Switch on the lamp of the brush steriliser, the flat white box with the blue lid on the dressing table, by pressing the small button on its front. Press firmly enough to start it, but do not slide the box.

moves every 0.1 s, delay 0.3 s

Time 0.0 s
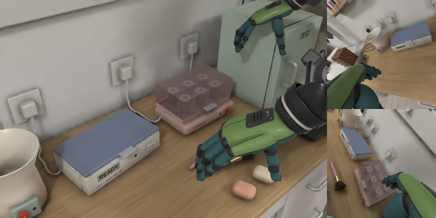C535 R568600460500600500402500521096t515488623i521606624m504606625r487607622l472604602e657600476 L532600348499600499598501479096t515512623i521394624m504394625r487393622l472396602e594582272

hold
Lt507496501i500497499m500499500
Lt537474501i501491496m500491499r500496499
Lt558443487i503475486m500478495r499487495l497496497
Lt549419467i505470479m500461483r497472485l494491493
Lt509413453i505473478m500465479r496470480l490484486
Lt485440464l491484485
Lt480470482i501495495m501492492r498491492l495492492
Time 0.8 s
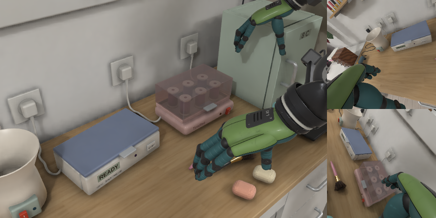C535 R568600460500600500402500521096t515488623i521606624m504606625r487607622l472604602e657600476 L532600348499600499598500479081t566474618i523378616m504377622r487384618l470394602e594582272

Lt489491496i500497497m501499500l498498497
Lt496503506i501506505m500525517r500512510l499502501
Lt491511513i502516512m500583518r503561521l502526513
Lt483517515i502525517m501607477r506598492l511566504
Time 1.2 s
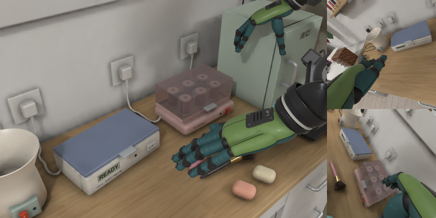C535 R568600460500600500402500521096t515488623i521606624m504606625r487607622l472604602e657600476 L532600348499600499598500479031t561400576i526361603m504347603r483357600l462381590e594582272

Lt476517511i502519511m501577442r506585449l516576471
Lt482510504m501529446r503541440l511548450
Lt492506502i500506503l507514463
Lm500500493l502499484
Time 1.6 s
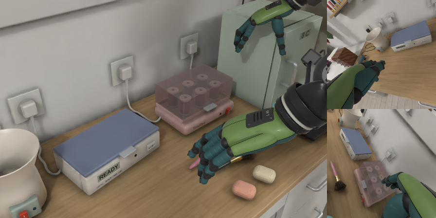C535 R568600460500600500402500521096t515488623i521606624m504606625r487607622l472604602e657600476 L532600348499600499598500479000t546413592i529381617m505449605r488443609l470433604e594582272

Lt500503501l501499495
L498501506t500502500r500500499
L495502515501501502500
L490506527502503504500
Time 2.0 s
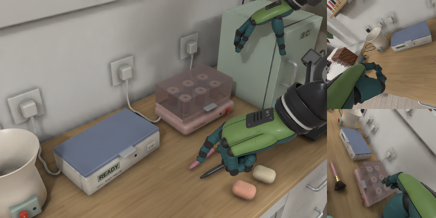C535 R568600460500600500402500521096t515488623i521606624m504606625r487607622l472604602e657600476 L532600348499600499598500479000t533421595i529390621m505460564r490463559l478463556e594582272

L486511537502504506500t499500500
L484516541503505508500
L484522540504506509500
L485528537504506510500
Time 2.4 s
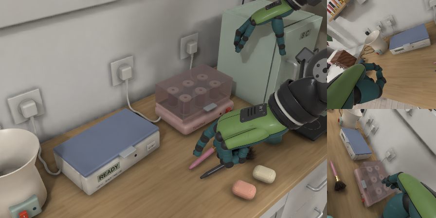C535 R568600460500600500402500521096t515488623i521606624m504606625r487607622l472604602e657600476 L529602357496600501597505476000t533422594i529390621m505460564r490463559l478462555e586579275

L485532535505507511500
L486535531505507511500
L486538527504506510500
L486541525504506510500
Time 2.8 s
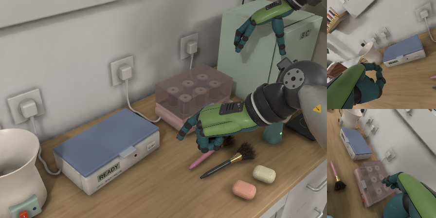C535 R568600460500600500402500521096t515488623i521606624m504606625r487607622l472604602e657600476 L521613374483598507593519468000t532422595i529390621m505460564r490463559l478462555e584590285

L487543522504506510500
L488544518504506509500
L488546516504505508500
L489545513503504506500
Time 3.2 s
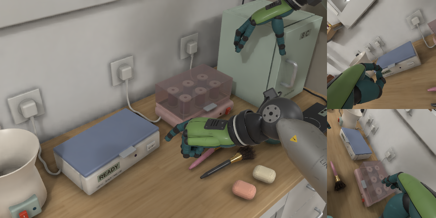C535 R568600460500600500402500521096t515488623i521606624m504606625r487607622l472604602e657600476 L513631387468594515585535460000t532422595i529390621m505460564r490463559l478462555e589602293

L491539510502502505500e511517519
L494531507501501503500e508513516
L496523505
L497513503
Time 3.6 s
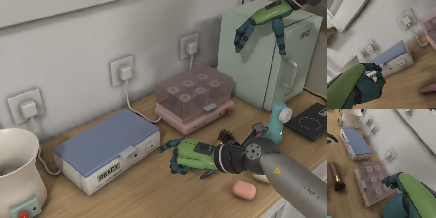C535 R568600460500600500402500521096t515488623i521606624m504606625r487607622l472604602e657600476 L509648392462590521579544457000t532422595i529390622m505460564r490463559l478462555e594610302

L499505501
hold
hold
L500500501
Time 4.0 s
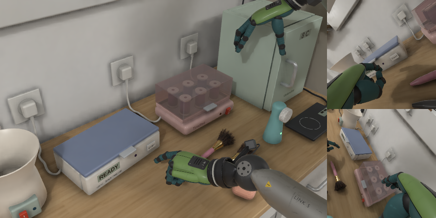C535 R568600460500600500402500521096t515488623i521606624m504606625r487607622l472604602e657600476 L507656394460589522578545457000t532422595i529390622m505460564r490463559l478462555e596613306

L501501507
L502503513
L503505520
L503505524
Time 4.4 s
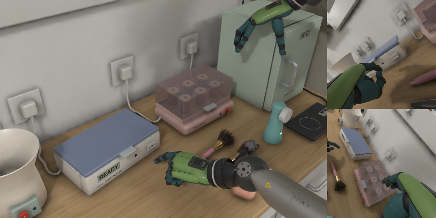C535 R568600460500600500402500521096t515488623i521606624m504606625r487607622l472604602e657600476 L507657396460589522578545457000t532422595i529390622m505460564r490463559l478462555e596614307

L500504527
L497504526
L493502520
L491500513
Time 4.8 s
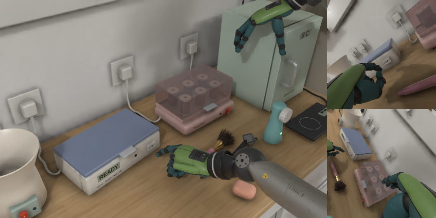C535 R568600460500600500402500521096t515488623i521606624m504606625r487607622l472604602e657600476 L508659407460589522578545457000t532422595i529390621m505460564r490463559l478462555e596617316

L492500509
L495500506
L497500504
hold
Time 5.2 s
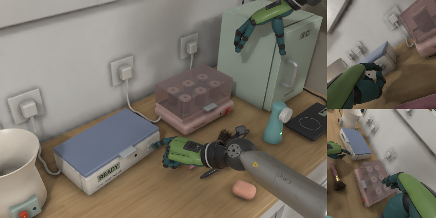C535 R568600460500600500402500521096t515488623i521606624m504606625r487607622l472604602e657600476 L505659412460589521578545457000t532422595i528391622m505460564r490463559l478462555e594618323

hold
Li501496498
L501500499
L506499494i501495498
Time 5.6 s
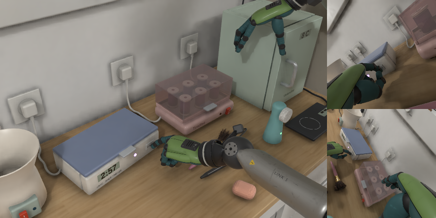C535 R568600460500600500402500521096t515488623i521606624m504606625r487607622l472604602e657600476 L504659413460589522578545457000t532422595i528393623m505460564r490463559l478462555e593618324

L512497487
L518493478i500499499e510497472
L521488473i500501501e511494465
L519482473i500502501e509492465
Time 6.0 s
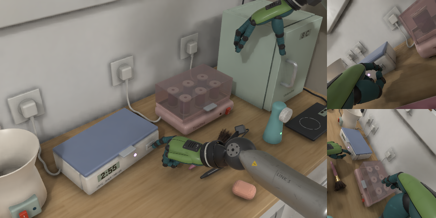C535 R568600460500600500402500521096t515488623i521606624m504606625r487607622l472604602e657600476 L508658409460589522578545457000t532422595i529388621m505460564r490463559l478462555e595618321

L516476476e505489467
L512470480e500486470
L509468484e496486476
L506473490e495488483
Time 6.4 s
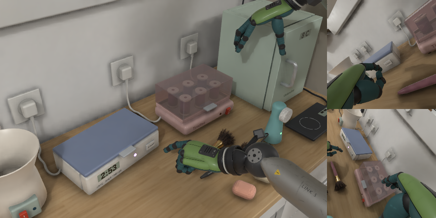C535 R568600460500600500402500521096t515488623i521606624m504606625r487607622l472604602e657600476 L515651399460589522578546457000t532422595i529390621m505460564r490463559l478462555e599615305

L503479494e494491489
L502489498
hold
hold
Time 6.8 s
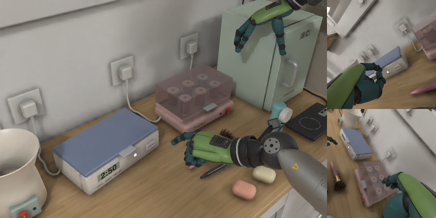C535 R568600460500600500402500521096t515488623i521606624m504606625r487607622l472604602e657600476 L518639394460589522578545457000t532422595i529390622m505460564r490463559l478462555e597610297

hold
hold
hold
hold
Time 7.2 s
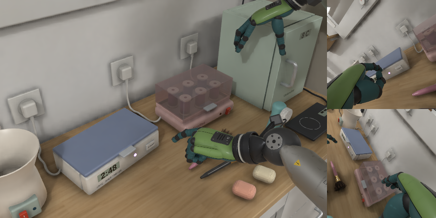C535 R568600460500600500402500521096t515488623i521606624m504606625r487607622l472604602e657600476 L518638394460589522578545457000t532422595i529390622m505460564r490463559l478462555e597609297

hold
hold
hold
hold
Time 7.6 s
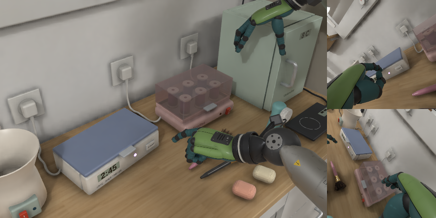C535 R568600460500600500402500521096t515488623i521606624m504606625r487607622l472604602e657600476 L518638394460589522578545457000t532422595i529390622m505460564r490463559l478462555e597609297

hold
hold
hold
hold
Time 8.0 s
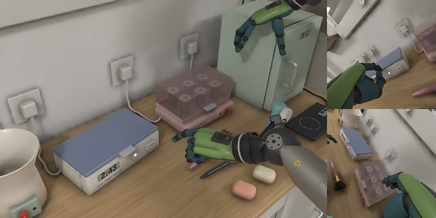C535 R568600460500600500402500521096t515488623i521606624m504606625r487607622l472604602e657600476 L518638394460589522578545457000t532422595i529390622m505460564r490463559l478462555e597609297

hold
hold
hold
hold
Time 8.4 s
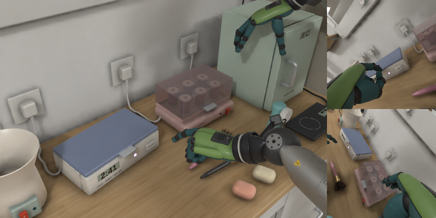C535 R568600460500600500402500521096t515488623i521606624m504606625r487607622l472604602e657600476 L518638394460589522578545457000t532422595i529390622m505460564r490463559l478462555e597609297

done
